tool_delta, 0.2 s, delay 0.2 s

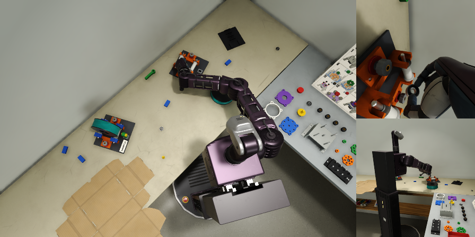R 33 1231 698, 49 65 57, -75 -1 66, 9, tips 14 23 90, 15 53 92, 6 37 53, -8 36 47, -18 35 43. Base. Camera 1305, -1 96 29, 100 1 0

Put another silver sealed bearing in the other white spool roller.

R523533470490481480491t500502498i501494497m500500500r500500500l500500500 B500500500
